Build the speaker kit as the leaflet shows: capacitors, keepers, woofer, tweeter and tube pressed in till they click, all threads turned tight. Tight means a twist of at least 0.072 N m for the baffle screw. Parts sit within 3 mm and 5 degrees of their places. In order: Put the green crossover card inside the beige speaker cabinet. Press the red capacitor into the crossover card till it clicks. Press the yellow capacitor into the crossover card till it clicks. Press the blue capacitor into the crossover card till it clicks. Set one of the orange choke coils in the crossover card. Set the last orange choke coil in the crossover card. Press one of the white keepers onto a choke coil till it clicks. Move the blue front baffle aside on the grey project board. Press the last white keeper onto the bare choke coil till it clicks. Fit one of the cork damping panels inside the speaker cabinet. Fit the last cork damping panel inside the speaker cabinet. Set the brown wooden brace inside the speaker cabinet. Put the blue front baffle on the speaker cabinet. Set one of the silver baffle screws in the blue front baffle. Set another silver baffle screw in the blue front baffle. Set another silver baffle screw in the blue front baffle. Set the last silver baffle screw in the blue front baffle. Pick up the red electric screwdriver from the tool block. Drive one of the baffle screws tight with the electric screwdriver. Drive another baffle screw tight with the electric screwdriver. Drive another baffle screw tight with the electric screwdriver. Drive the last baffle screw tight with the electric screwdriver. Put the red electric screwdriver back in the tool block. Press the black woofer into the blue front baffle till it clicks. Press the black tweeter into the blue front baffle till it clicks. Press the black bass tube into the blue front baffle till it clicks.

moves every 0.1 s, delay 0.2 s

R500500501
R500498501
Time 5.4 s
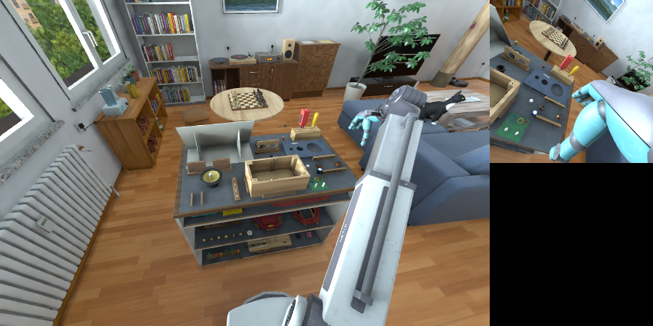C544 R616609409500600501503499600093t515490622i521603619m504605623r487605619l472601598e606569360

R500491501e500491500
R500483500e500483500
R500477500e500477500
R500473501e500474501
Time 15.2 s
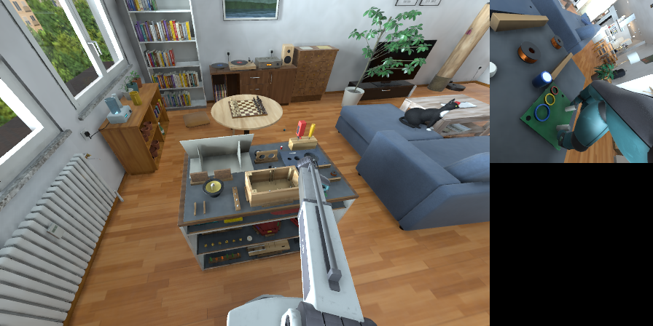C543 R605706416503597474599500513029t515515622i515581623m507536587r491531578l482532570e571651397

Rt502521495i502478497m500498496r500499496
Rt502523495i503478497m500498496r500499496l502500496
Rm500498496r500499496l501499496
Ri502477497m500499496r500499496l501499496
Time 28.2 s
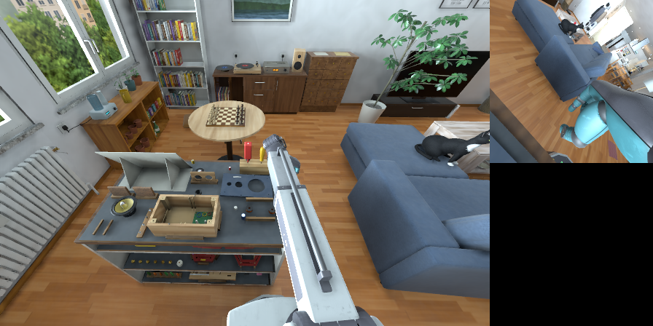C543 R558673416502598483599501515013t515525622i515569623m506536587r491531578l481532571e532623392

R495502496499495500500
R487504492498489499500
R482506488498485499500
R480507486498483499500
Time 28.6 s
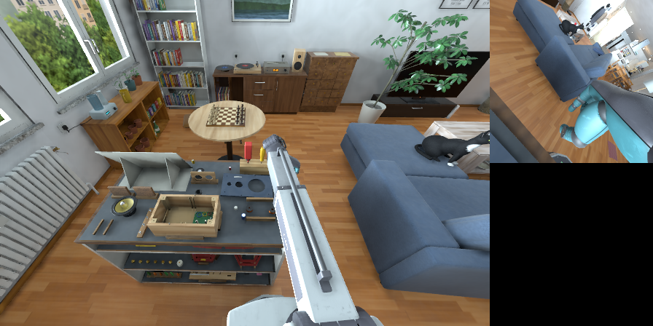C543 R558674415502598482598501517013t515525622i515569623m506536587r491531578l481532571e532623391

R479508486498482499500
R478508487498482499500
R477507489498482499500
R477507492498482499500
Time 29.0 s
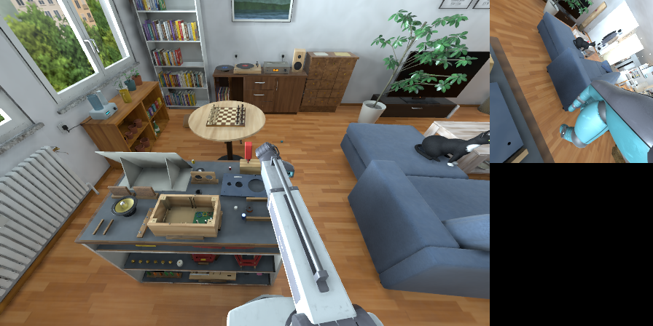C543 R549677410509598481591500541013t515525622i515569623m506536587r491531578l481532571e525626380

R477508495497482499500
R477508497497482499500
R477508499498482499500
R476508501499482499500
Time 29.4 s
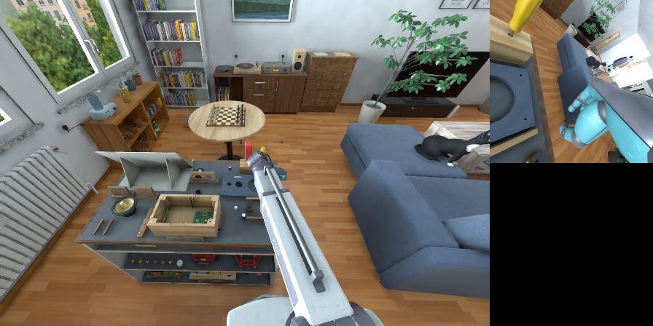C543 R539680406517597481577499564013t515525622i515569623m506536587r491531578l481532571e517629370

R476507504499482499500
R475507507498482499500
R475508510498482498500
R475508513499482498500
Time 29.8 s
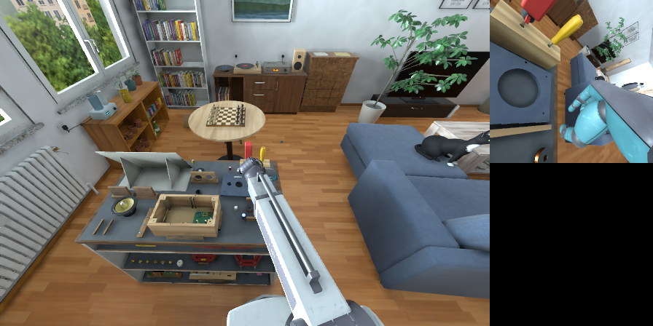C543 R529683406524596484557499582013t515525622i515569623m506536587r491531578l481532571e511632365

R475508515500482499500
R474508517500482499500
R474508520499482498500
R474508522499482498500
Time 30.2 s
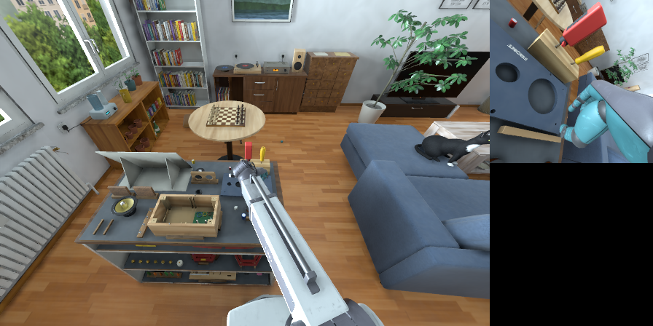C543 R518686411531594489533500594013t515525622i515569623m506536587r491531578l481532571e505635365

R473507525500482498500
R474507527500482498500
R473508530500482499500
R473508533501481499500
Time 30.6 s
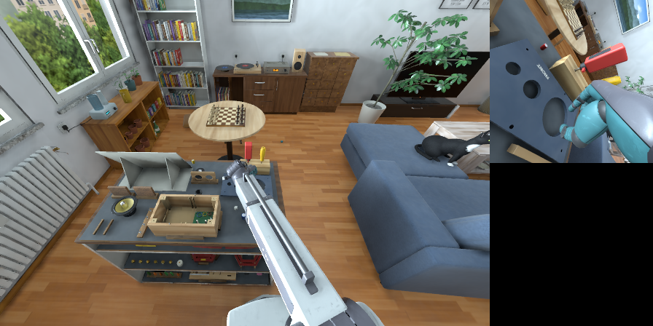C543 R506690421537593498506500600013t515525622i515569623m506536587r491531578l481532571e498638371

R473508536501481498500
R472508538501482498500
R472508540501482499500
R472508542501482499500
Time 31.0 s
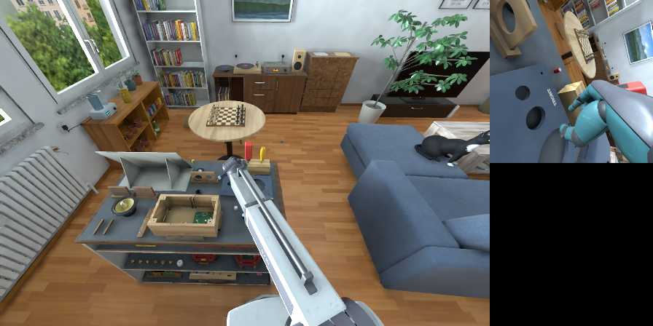C543 R494693435540591509479500598013t515525622i515569623m506536587r491531578l481532571e493642381

R474507542501483499500
R476507539501484499500
R480505532501486499500
R486504523501490500500
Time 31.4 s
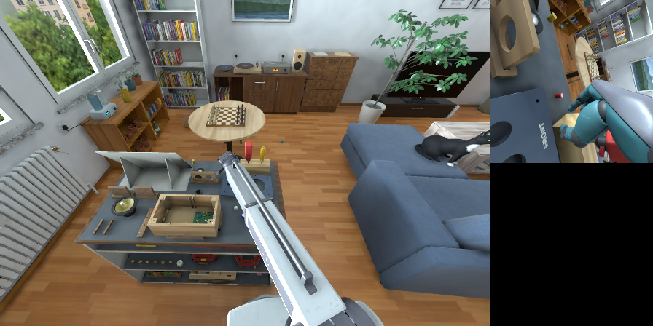C543 R481696452539590520454501589013t515525622i515569623m506536587r491531578l481532571e487646396

R493501512501495501500
R499500504
hold
hold
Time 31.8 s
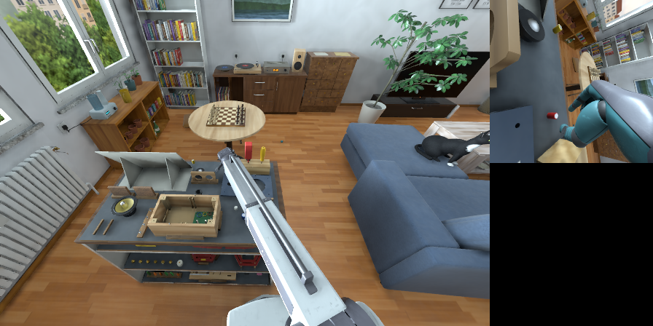C543 R474698463537589526441500581013t515525622i515569623m506536587r491531578l481532571e484648406

hold
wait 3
R502500500
hold
hold
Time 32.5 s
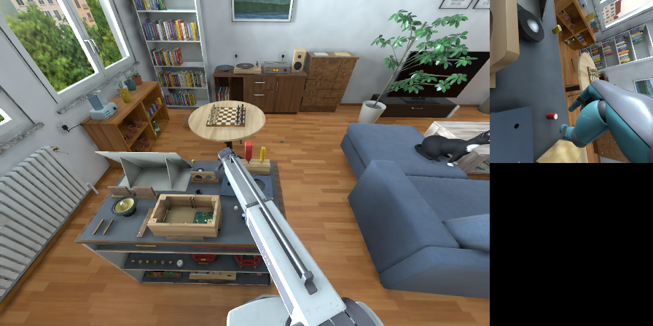C543 R474698463537589527441500581013t515525622i515569623m506536587r491531578l481532571e485648406

R501499501
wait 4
R500510501
R499520501500499499500
R499522501
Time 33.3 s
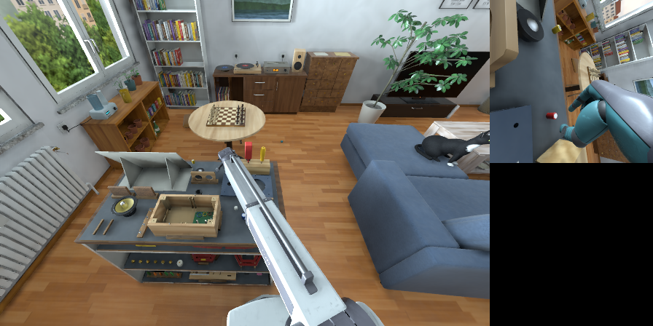C543 R475698463537589527441500581013t515525622i515569623m506536587r491531578l481532571e485648406

R500518500500500500500
R500510500
hold
R501500500
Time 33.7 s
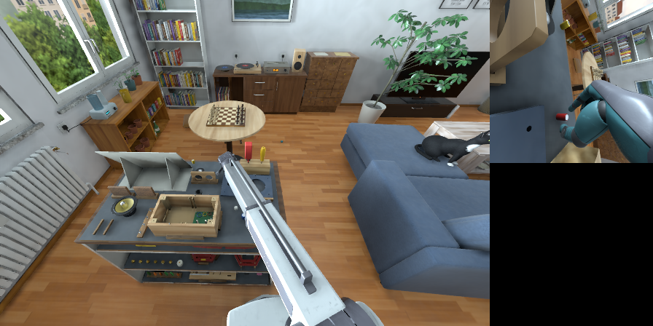C543 R474705463537589527441500581013t515525622i515569623m506536587r491531578l481532571e484655406

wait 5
R501501499t500504500i500497500
R502503498t500506500i500496500
Ri500495500
Rt500505500i501495499
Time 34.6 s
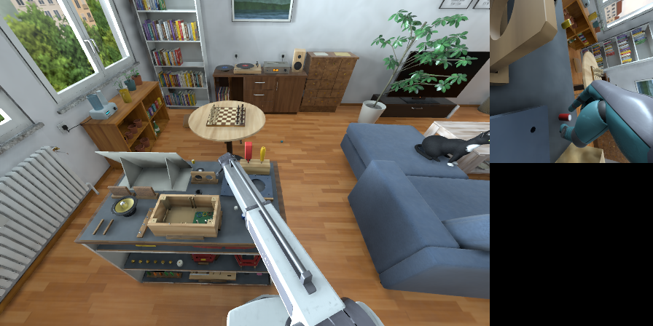C543 R474707463537589527441500581012t515526622i515569623m506536587r491531578l481532571e484656406

Rt500504500i501495499
Rt500504500i500498500
Rt500504500i500502501
Rt500504500
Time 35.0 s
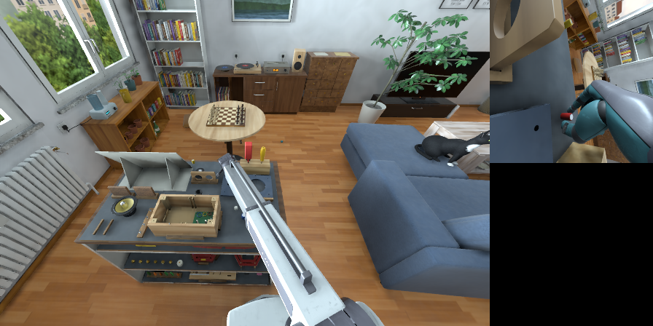C543 R474708463537589527441500581002t515533622i516562622m506536587r491531578l481532571e484656406

Rt500504500i500498500
Rt500505500i500495499
Rt500501500i500499500
Rt501505497i501496499m500500498r500500499l501500499
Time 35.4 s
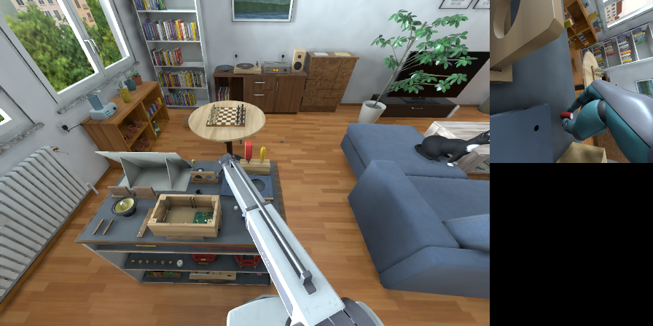C543 R474708463537589527441500581000t515537622i516564623m506536587r491531578l481532571e484656406

Rt501508496i501493499m500498496r500499496l502500497
Rm500498496l502499496
Rm500498496r500499496l502499496
Rm501498496r500499496l502499496
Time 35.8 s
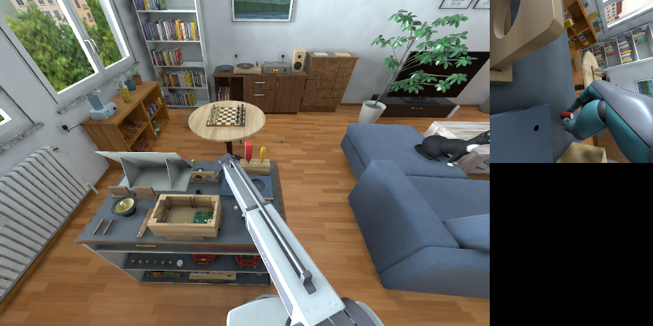C543 R474708463537589527441500581000t515538621i516563622m506536585r491531577l482532569e484656406

Rm501498496r500499496l501499496
R501497500m500499496r500499496l501500497
R501484499m500499496r500499496l501500498
R500469498m500499496r500499496l501501498
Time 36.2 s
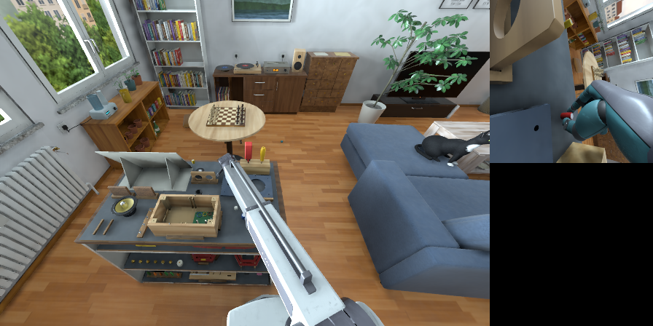C543 R474708463537589527441500581000t515538621i516562622m507533581r492530573l483530564e484656406

R499457492m500499496r500499496
R497452484500501500500
R494454474m500500497r500500497l500500499
R492462465500502500500
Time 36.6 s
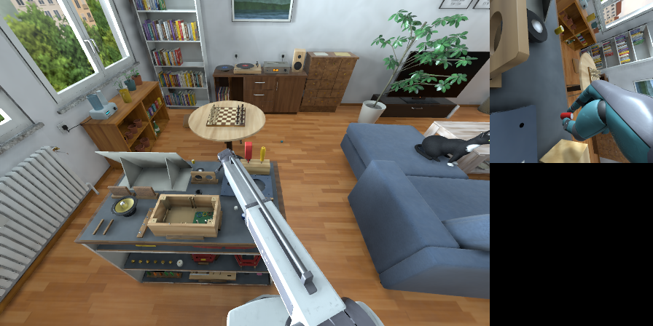C543 R474696461537589527441500581000t515538621i516562622m507532576r492529569l483531560e484646404

R490472457
R488480452500502500500
R488486449500503500500
R488490448499503500500
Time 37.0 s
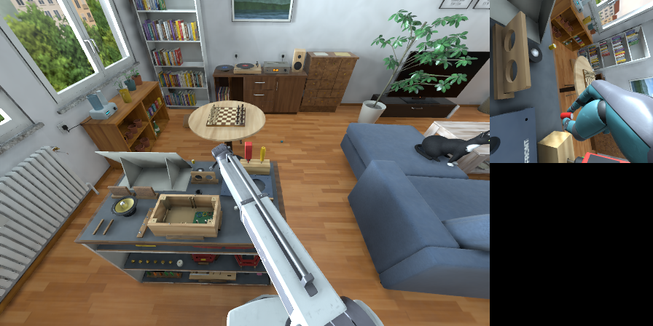C543 R470680446537589527443499582000t515538621i516562622m507532573r492528567l483531559e481632389

R488492447499503500500
R487491448499503500500
R487491448
R488491448499502500500
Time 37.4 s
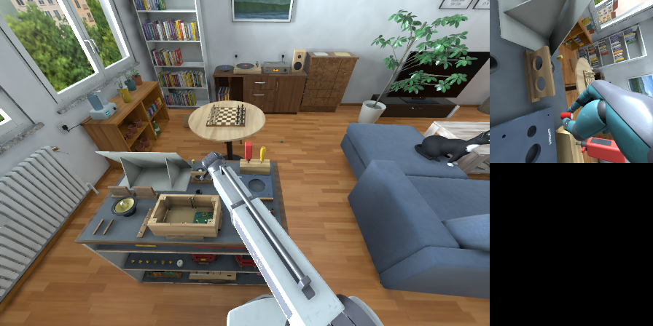C543 R465675424538589525446499584000t515538621i516562622m507532573r492528567l483531559e477627368

R488492448500503500500
R487495449500503500500
R488503452499503500500
R490511457
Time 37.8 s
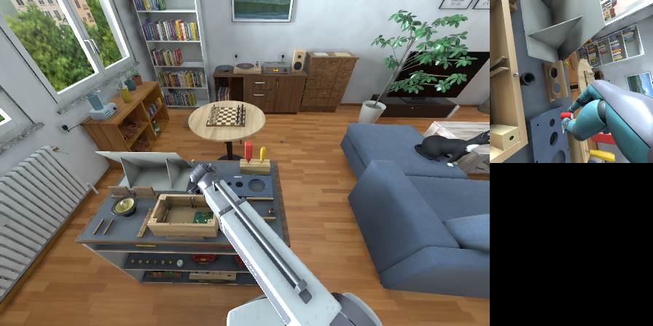C543 R459671401539589524449499586000t515538621i516562622m507532573r492528567l483531559e473624347

R492521465499502500500
R494530474
R496535484
R498536492
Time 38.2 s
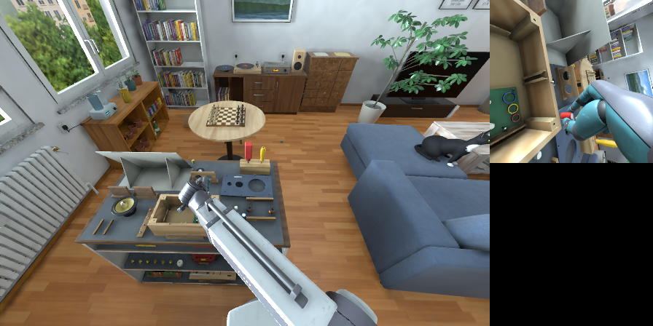C543 R454675383539589523451499587000t515538621i516562622m507532573r492528567l483531559e469627331

R499535497
R501533499
R501529500
R501524501
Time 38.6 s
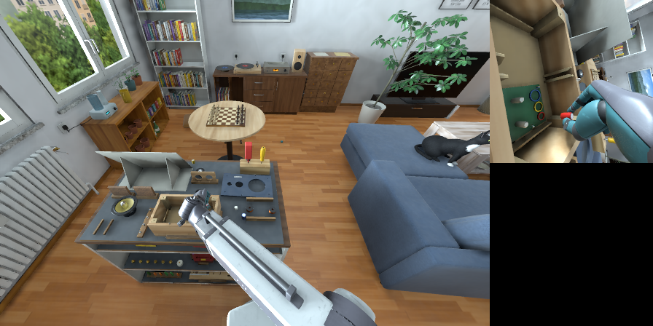C543 R453690378540589522452499588000t515538621i516562622m507532573r492528567l483531559e468640327

R501513501
R501504501
hold
hold
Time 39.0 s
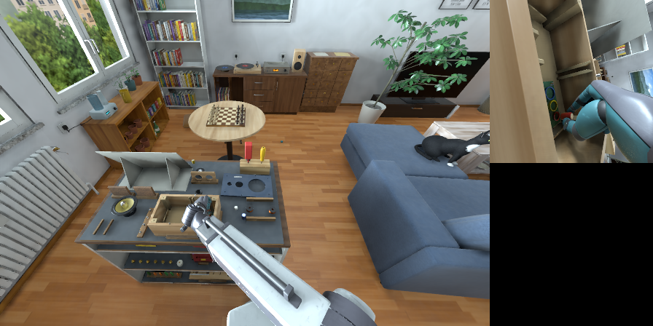C543 R453700377540589522452500588000t515538621i516562622m507532573r492528567l483531559e467648327

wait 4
R501501500
R501503500
R500505499
R500506499
R500505500
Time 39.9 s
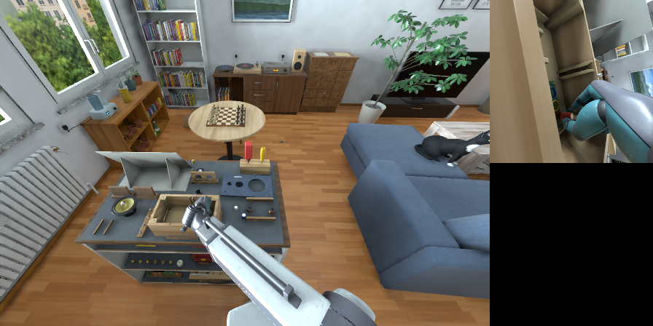C543 R453701377540589522452500588000t515538621i516562622m507532573r492528567l483530559e467648327

R500505501
R501506501
R501506500
R501504500
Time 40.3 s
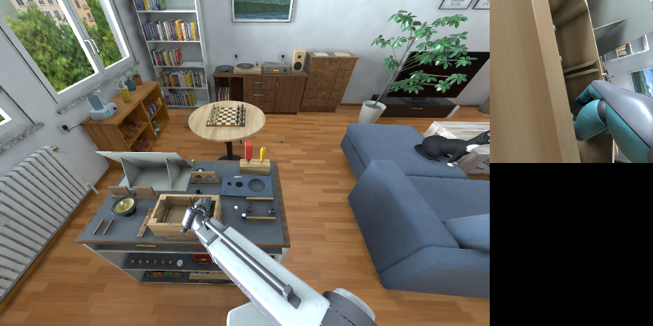C543 R452704377539589522452500588000t515538621i516562622m507532573r492528567l483530559e467650326

R501500501t502506499i501493499r500501498
hold
hold
hold
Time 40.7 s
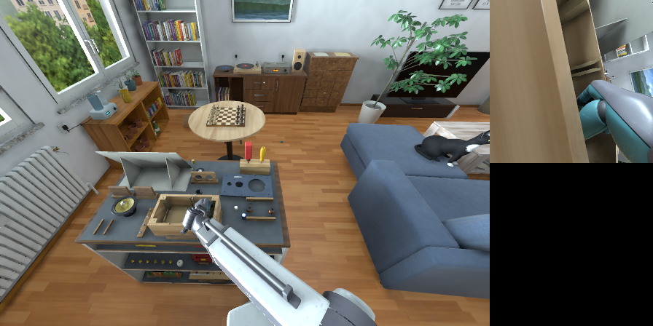C543 R452704377539589522452500588000t514537622i516562622m507532573r492529567l483531559e467651327

hold
hold
R501500501i501495499
R501499501t501503499i500498500r500500499
Rt500499500i500501500r500500501
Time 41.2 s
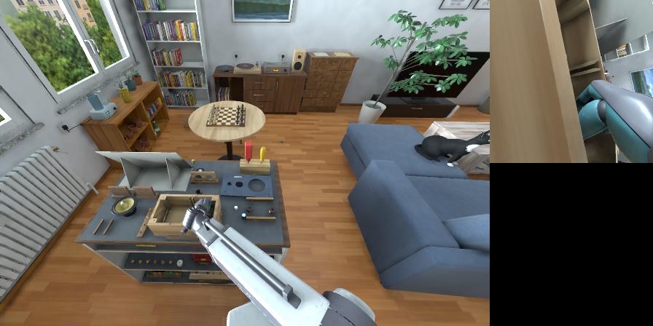C543 R452704377539589522452500588000t514537622i516562622m507532573r492529566l483531559e467651327

R501499501r499500500
R501498500t500499500i500501500r500500499
Rt500499500r500500499
R501499501t500498499i499502500
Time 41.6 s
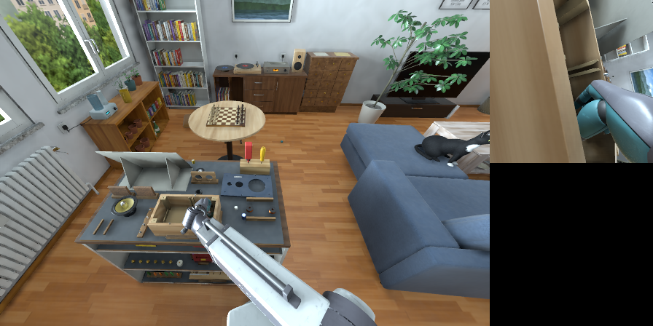C543 R452704377539589522452500588000t514536622i516563622m507532573r492529567l483531559e467651327

Rt500493500i499506501m500501503r500500502l500500502
Rt500493500m500502507r500500505l500499505
Rt501494500i500503500r500500505l500501508
Rm500502506r499500505
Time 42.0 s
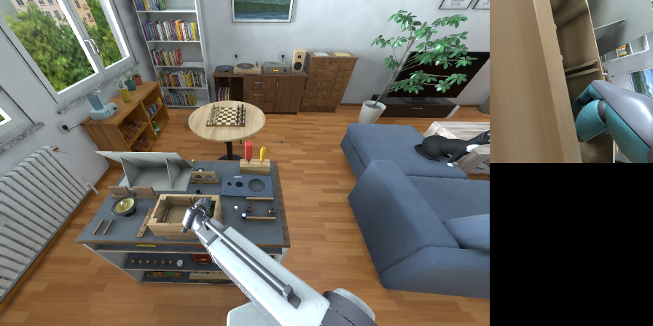C543 R452703377540589522452500588001t514533622i515565623m507533574r492529567l483530559e467650326

R501498501i500499500m500502504r499501503l500501504
R501491501r499501503
R501485500500501500500m499501503r500501502l500501502
R502487498500503500500m499501504r500501502l500501502
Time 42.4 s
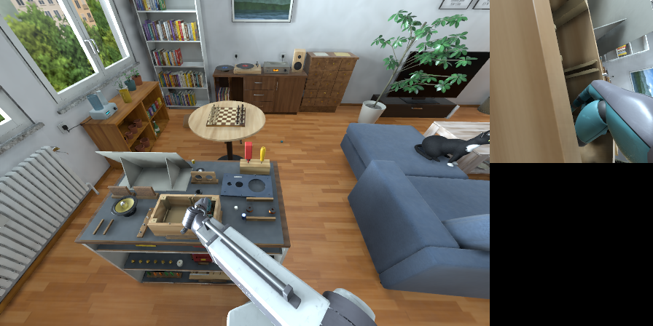C543 R452703377540589522452500588009t515527622i515568623m507535582r492529574l482531566e467650326

R502493496500506500500r500501502l500501502
R502498496500507500500m500500502l500501502
R503499495500507500500l500501502
R504499495500507500500
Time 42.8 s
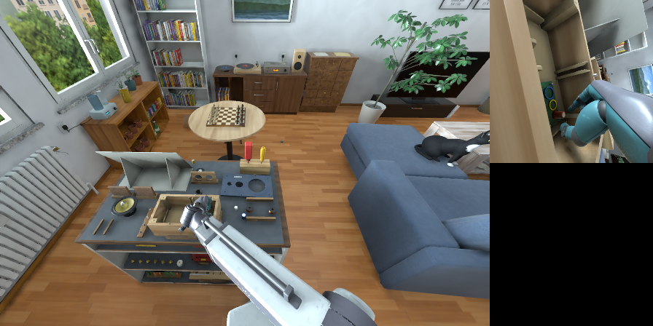C543 R453698376540589520456500590010t515527622i515568623m506536586r492531577l482532568e466646325

R503500495500508500500
R502501496500507500500
R502502497500506500500
R502502498
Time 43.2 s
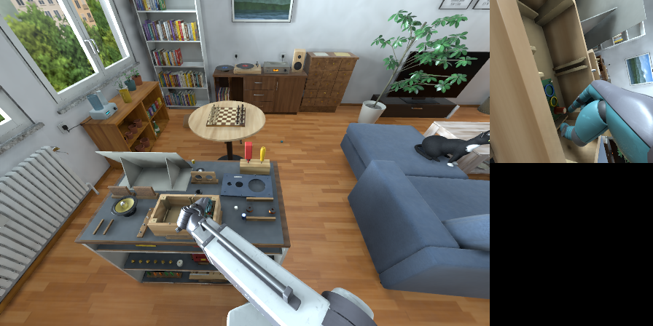C543 R454698373542589516466499594010t515527622i515568623m506536587r491531578l482533570e464646324

hold
hold
hold
hold
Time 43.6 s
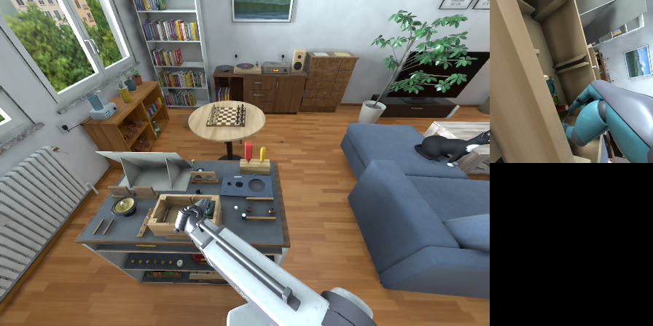C543 R454699372543589514471499596010t515527622i515568623m506536587r491531578l482533570e463647323

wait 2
R501502501
R501505501
R500506501
R500506501
R501507501
R501508501
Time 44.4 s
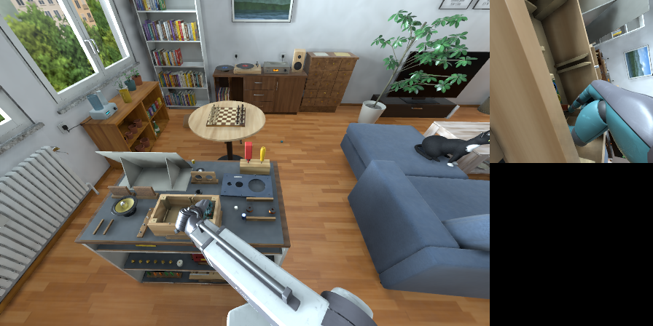C543 R454700372543589514471499596010t515527622i515568623m506536587r491531578l482533570e463648323

R501508501
hold
hold
R502497501
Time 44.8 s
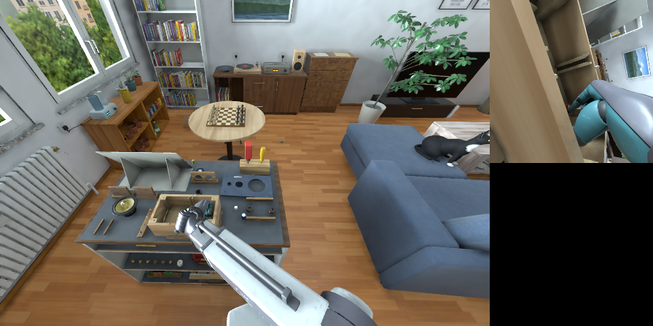C543 R454701372543589515471498596010t515527622i515568623m506536587r491531578l482533570e462649324

R502486501
R502472501
R501464500
R501459500
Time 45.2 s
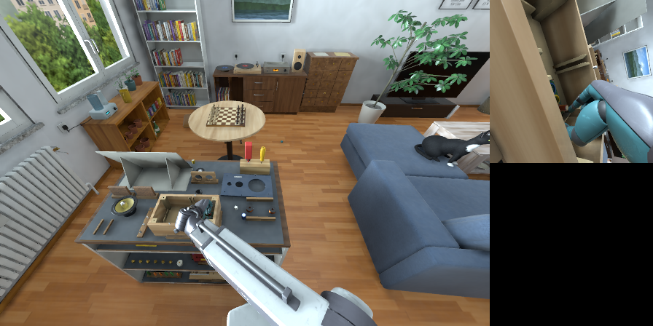C543 R454698372543589514471499596010t515527622i515568623m506536587r491531578l482533570e463646323

R501457501
R501461501
R501468501
R501482501
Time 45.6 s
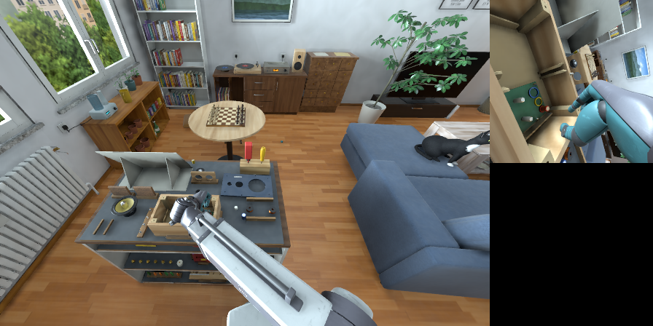C543 R454681372543589514471499596010t515527622i515568623m506536587r491531578l482533570e464632323

R501493501
hold
hold
hold
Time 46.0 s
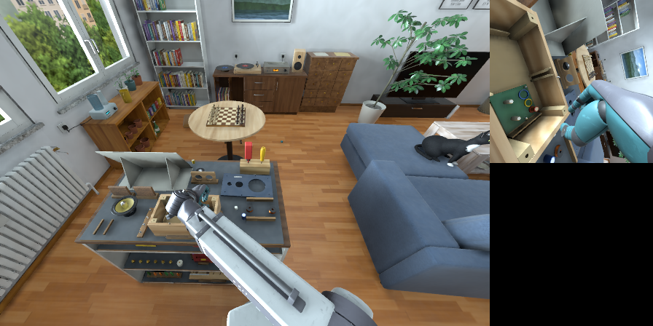C543 R454673372543589514471499596010t515527622i515568623m506536587r491531578l482533570e464625323

B501505500
B502515500
B503525500
B503534501
B504543501
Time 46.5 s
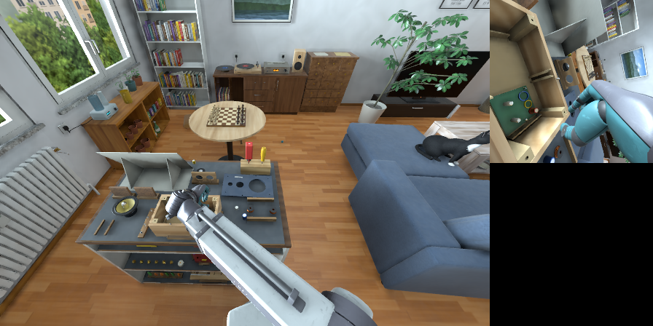C543 R454674371543589514471499596010t515527622i515568623m506536587r491531578l482533570e462628322

B505550500
B506554500
B507558501
B507561501
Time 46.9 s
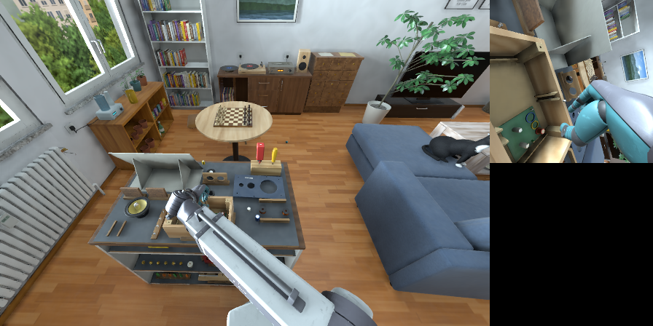C543 R453673370543589513472499596010t515527622i515568623m506536587r491531578l482533570e462625321

B507561501
B506558501
B506554500
B505548500
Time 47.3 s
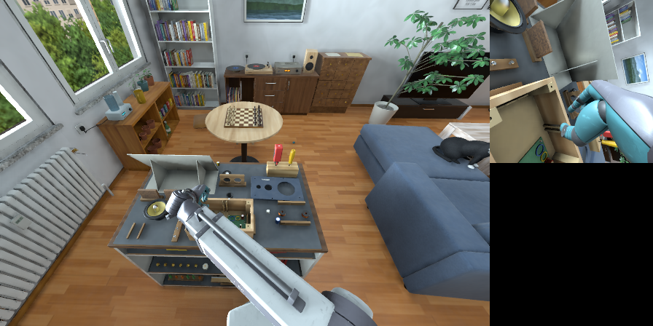C543 R453674375543589514471499596010t515527622i515568623m506536587r491531578l482533570e462627326

B504541501
B503532500
B503522500
B502511500
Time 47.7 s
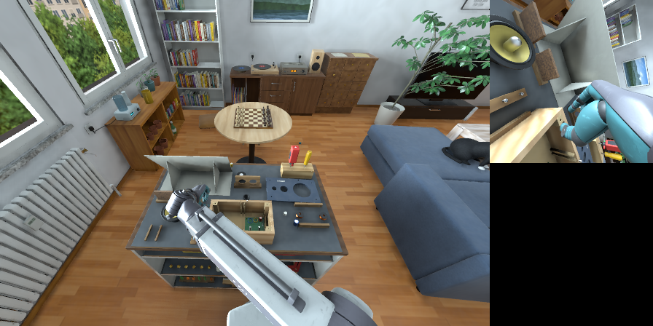C544 R454677365543589514471499596010t515527622i515568623m506536587r491531578l482533570e464629316

hold
hold
hold
hold
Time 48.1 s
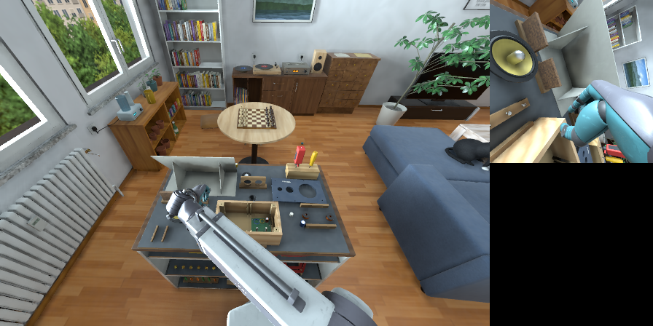C543 R457673370543589514471499596010t515527622i515568623m506536587r491531578l482533570e467626321

hold
hold
R501497501
R502484503500499500500t500497500i500503500
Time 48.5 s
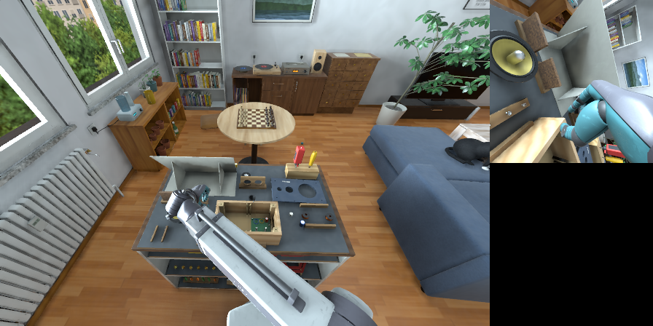C543 R456673370543589514471499596010t515527622i515568623m506536587r491531578l482533570e465626321

R503470508500498500500t500496500i500504500
R507462518500495500500t500497500
R510459529500492500500
R513461537500490500500
